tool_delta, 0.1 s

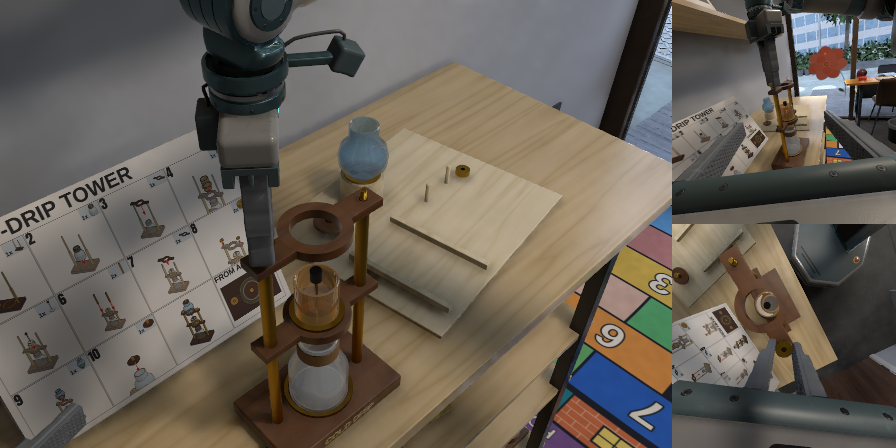R -72 466 497, 0 100 0, 8 0 -100, 27. L -156 499 279, 46 10 88, 89 0 -46, 128. Camera 1611, 0 67 75, 100 -1 0

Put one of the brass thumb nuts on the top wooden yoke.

R500500502500500500473 L500500500
